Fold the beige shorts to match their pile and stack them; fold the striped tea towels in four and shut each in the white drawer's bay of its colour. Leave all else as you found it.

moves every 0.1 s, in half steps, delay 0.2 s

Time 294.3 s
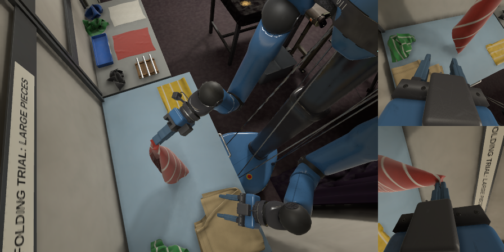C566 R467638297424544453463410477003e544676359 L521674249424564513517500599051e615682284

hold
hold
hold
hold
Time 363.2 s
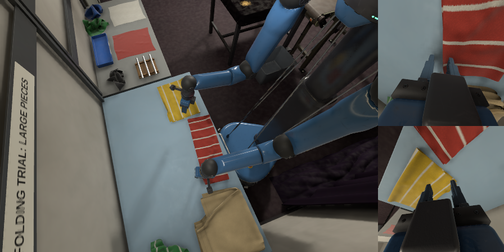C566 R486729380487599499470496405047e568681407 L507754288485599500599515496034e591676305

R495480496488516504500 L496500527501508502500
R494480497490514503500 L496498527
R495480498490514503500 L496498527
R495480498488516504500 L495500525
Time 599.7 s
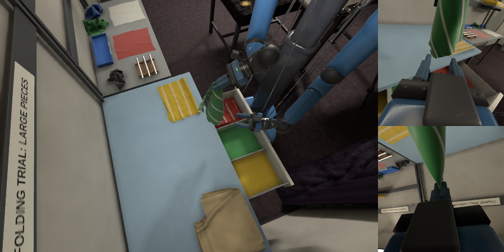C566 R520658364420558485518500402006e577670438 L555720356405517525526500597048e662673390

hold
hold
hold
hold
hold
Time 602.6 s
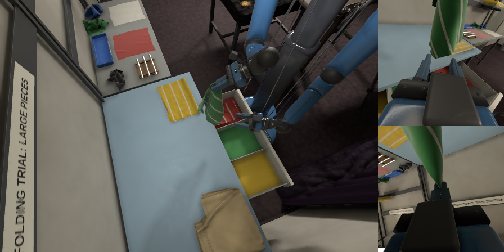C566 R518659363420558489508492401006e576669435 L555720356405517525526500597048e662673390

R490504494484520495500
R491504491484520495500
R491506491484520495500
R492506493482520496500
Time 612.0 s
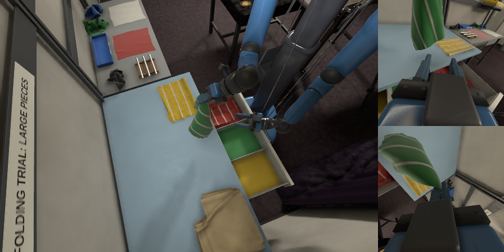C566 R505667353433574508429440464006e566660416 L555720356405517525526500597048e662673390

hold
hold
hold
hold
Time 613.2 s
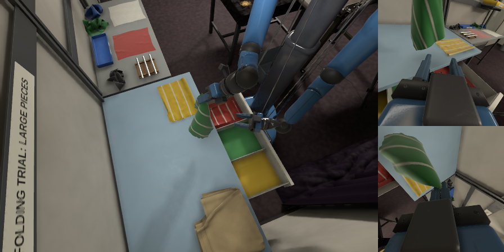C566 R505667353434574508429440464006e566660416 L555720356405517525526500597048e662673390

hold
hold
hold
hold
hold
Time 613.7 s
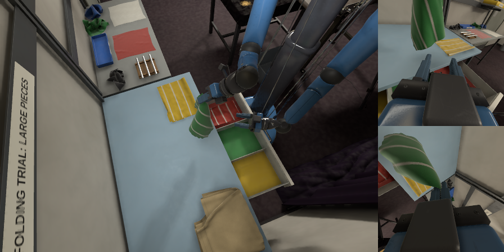C566 R505667353433574508429440464006e566660416 L555720356405517526526500597048e662673390

hold
hold
hold
hold
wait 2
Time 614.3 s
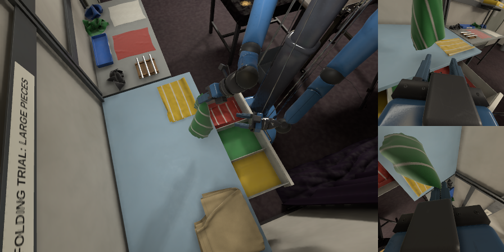C566 R505667353433574508429440464006e566660416 L555720356405517526526500597048e662673390

hold
hold
hold
hold
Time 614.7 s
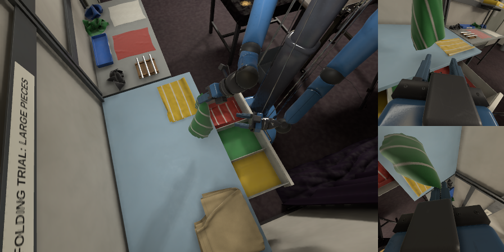C566 R505667353433574508429440464006e566660416 L555720356405517526526500597048e662673390

hold
hold
hold
hold
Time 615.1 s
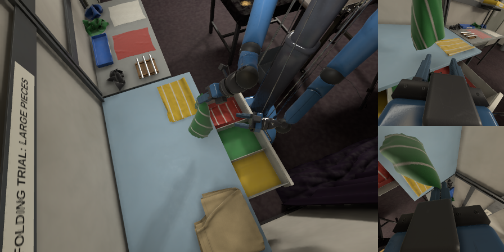C566 R505667353433574508429440464006e566660416 L555720356405517526526500597048e662673390

hold
hold
hold
hold
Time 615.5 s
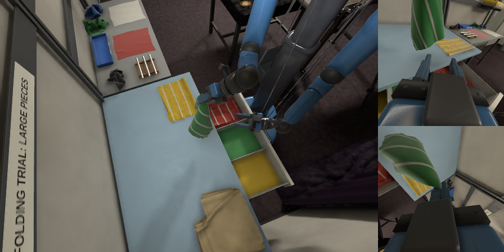C566 R505667353433574508429440464006e566660416 L555720356405517526526500597048e662673390

hold
hold
hold
hold
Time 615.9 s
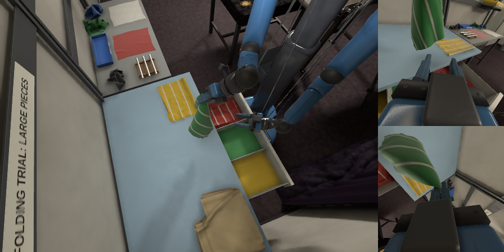C566 R505667353433574508429440464006e566660416 L555720356405517526526500597048e662673390

hold
hold
hold
hold
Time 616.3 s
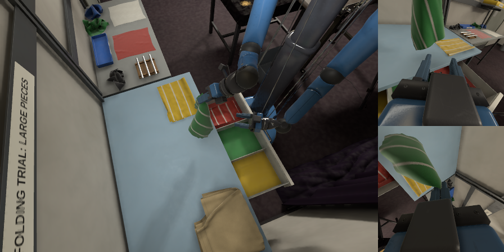C566 R505667353433574508429440464006e566660416 L555720356405517526526500597048e662673390

hold
hold
hold
R502500499 L503500501499500498500
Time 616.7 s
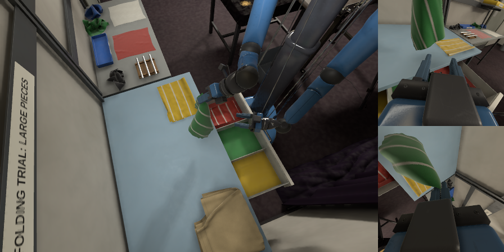C566 R505667353433574508429440464006e566660416 L555720356405517525526500597048e662673390

R503498496 L503502501498500496500
R504498491 L503504501499498494500
R504498486 L505506502499496489500
R506498481 L507510501497494486500
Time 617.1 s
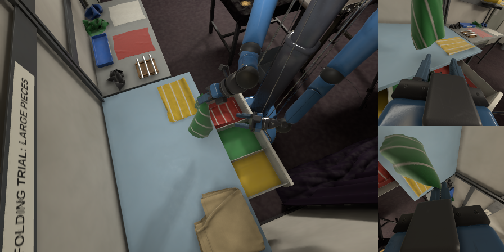C566 R506666352433574508429440464006e566660416 L555721356405519525526500597048e662673390

R508498477498500501500 L507510501496494484500
R509498475 L510512501496494480500
R510498472 L509514500494492476500
R511496469 L509516500493492474500
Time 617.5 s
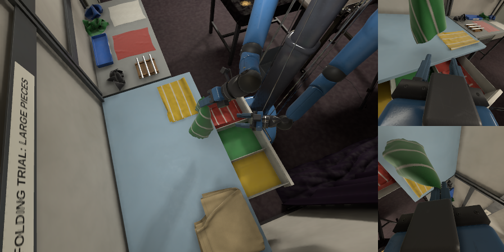C566 R507666348433574507429439464006e566658413 L557723357407530521522499598048e665673393

R512498468497502499500 L509514500495490473500
R514498467 L507512501495488473500
R512498468 L504512500496486475500
R512496468 L502512499498482476500
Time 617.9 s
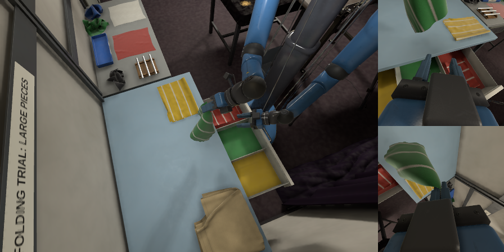C566 R510666341433574507428439465006e567655408 L558726357414549513514500599048e669672395

R515496469 L499510498499480478500
R515496469498500501500 L498508496500476479500
R513498470 L499508494500474484500
R513498470 L498508492501472486500
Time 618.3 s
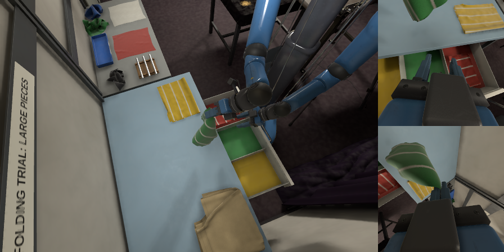C566 R513665334433574507428439466006e568651403 L559729356423564500500500600048e671672395

R516498471 L495508491502468487500
R516496471497502499500 L495506491501468490500
R514498472 L497506490502468492500
R514496472 L497506490502466495500
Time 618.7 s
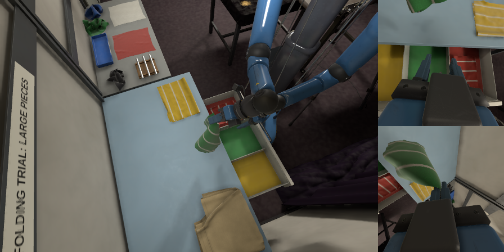C566 R516665327433574507429439466006e569647398 L558731355432572485478500598048e671672393

R515498474 L495504491501464497500
R518496474498500501500 L493502490500466500500
R518496474 L494500489500466500500
R517498473 L493496492498466501500
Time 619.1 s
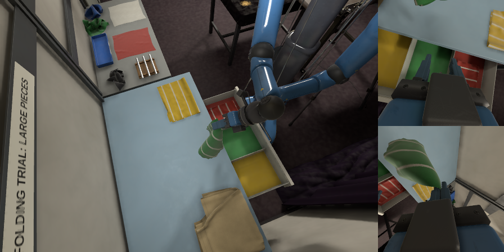C566 R520665321433574507428439467006e570643394 L557732352440574469454500589048e668673391

R517498473 L492494493497468504500
R517496473498502501500 L489492492497468506500
R517496473 L486488491494468506500
R519498472 L486486491494470506500
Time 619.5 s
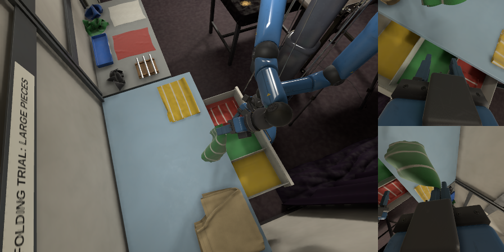C566 R524664315433574507428438468006e572638389 L555731350449572454433500574048e663673389

R520498473499500498500 L485484492492470507500
R519496476 L484482491490470507500
R517498477498500501500 L485480490490472507500
R518498479 L486478487489472506500
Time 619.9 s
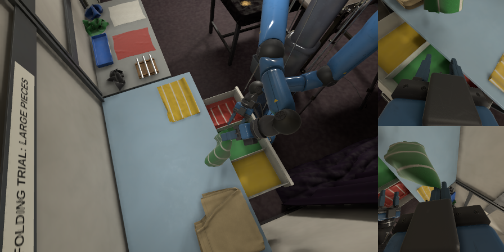C566 R528664308433574507428438469006e574630383 L551727348460566436416500554048e653673388

R519496481 L486478487489472506500
R519496485499502498500 L488476482488472504500
R517498489497502499500 L489476479488472504500
R515498490 L488472474488472504500
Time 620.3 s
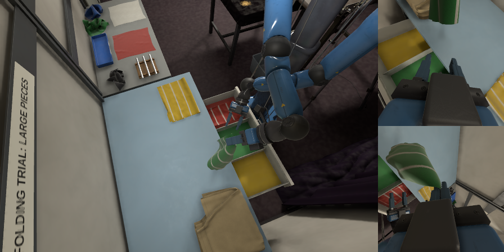C566 R532663304433574507428437470006e576625381 L549723345470559425407500537048e646672389

R515498490 L489470472488472502500
R516496491 L491468466489474501500
R514496492 L492468464489476501500
R512498493 L492468464489478501500
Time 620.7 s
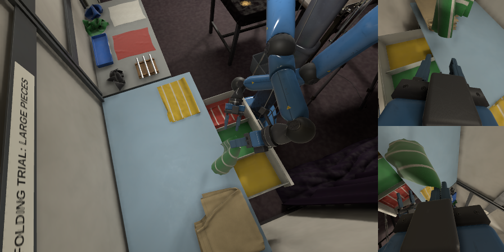C566 R535663302433574507428437471006e577621378 L546717339486551415401500516048e634669389

R511498494500502500500 L491468466491480500500
R509498495 L493472470491482500500
R508498498 L494476472493486499500
R508498498498500501500 L494480476496488500500
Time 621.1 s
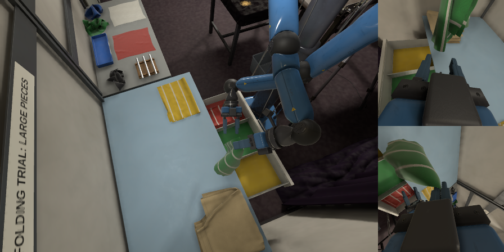C566 R538663301433574507428437472006e579617377 L544710331500545411400500500048e623665387

R506498499 L496482484496490500500
R504498500 L499488489496494500500
R503498501 L501492493498496501500
L500496496
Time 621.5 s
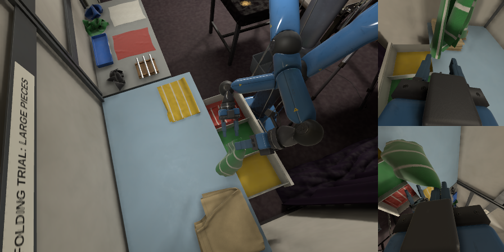C566 R539663300432573507428436472006e579617376 L543706326508541409400500491048e616661386

hold
hold
hold
hold
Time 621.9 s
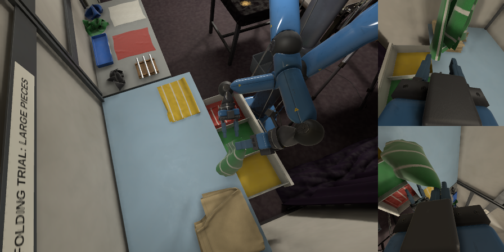C566 R539663300432573507428436472006e580617376 L543705325509541409401500490048e615661385

hold
hold
hold
hold
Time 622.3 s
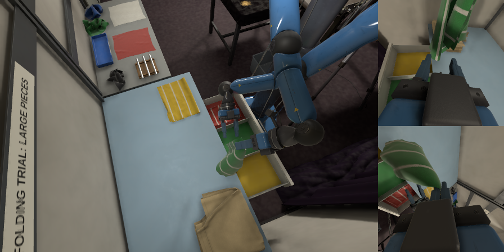C566 R539663300433574507428436472006e580617376 L543705325509541409401500490048e615661385

hold
hold
hold
hold
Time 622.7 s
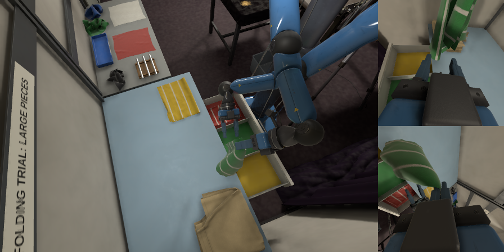C566 R539663300433573507428436472006e580617376 L543705325509541409401500490048e615661385

hold
hold
hold
hold
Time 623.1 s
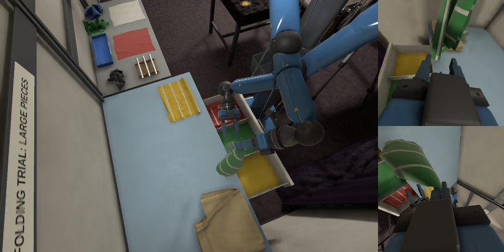C566 R539663300432573507428436472006e580617376 L543705325509541409401500490048e615661385

hold
hold
hold
hold
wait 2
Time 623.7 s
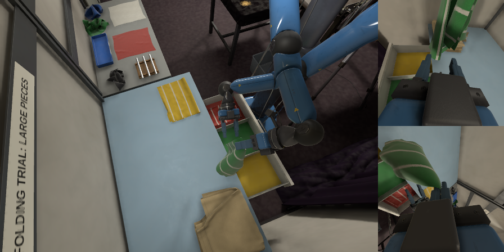C566 R539663300433574507428436472006e580617376 L543705325509541409401500490048e615661385

hold
hold
hold
hold
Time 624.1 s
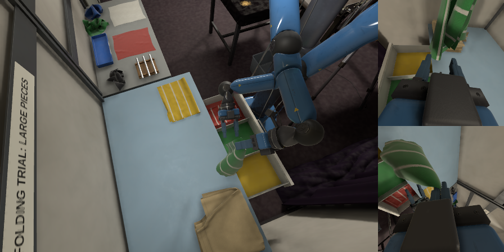C566 R539663300433574507428436472006e580617376 L543705325509541409401500490048e615661385

hold
hold
hold
hold
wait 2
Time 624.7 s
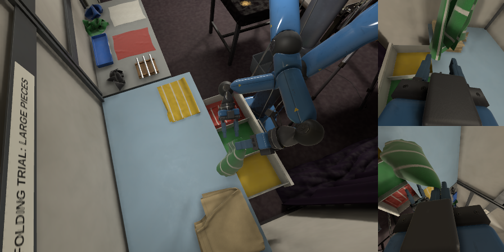C566 R539663300433574507428436472006e580617376 L543705325509541409401500490048e615661385

hold
hold
hold
hold
hold
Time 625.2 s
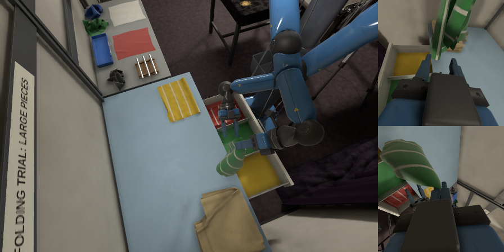C566 R539663300433573507428436472006e580617376 L543705325509541409401500490048e615661385

hold
hold
hold
hold
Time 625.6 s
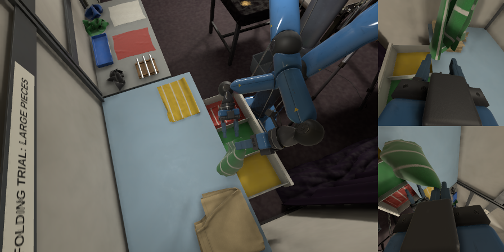C566 R539663300433574507428436472006e580617376 L543705325509541409401500490048e615661385

hold
hold
hold
hold
hold
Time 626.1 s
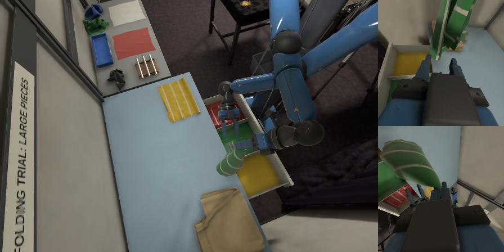C566 R539663300433573507428436472006e580617376 L543705325509541409401500490048e615661385

hold
hold
hold
hold
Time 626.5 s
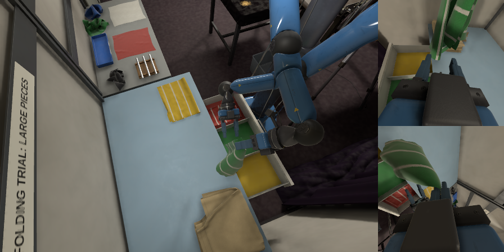C566 R539663300433574507428436472006e580617376 L543705325509541409401500490048e615661385

hold
hold
hold
hold
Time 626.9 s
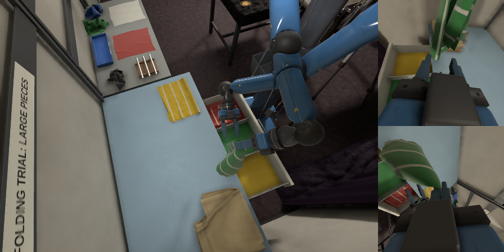C566 R539663300433574507428436472006e580617376 L543705325509541409401500490048e615661385

hold
hold
hold
hold
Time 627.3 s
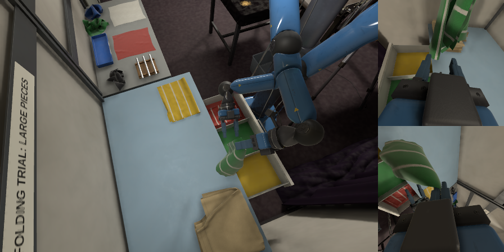C566 R539663300433573507428436472006e580617376 L543705325509541409401500490048e615661385

hold
hold
hold
hold
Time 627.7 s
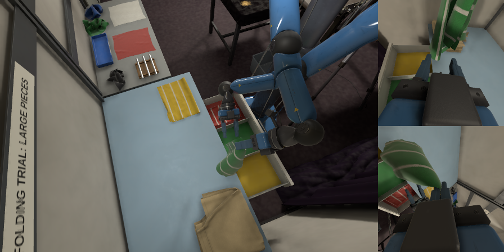C566 R539663300433574507428436472006e580617376 L543705325509541409401500490048e615661385

hold
hold
hold
hold
hold
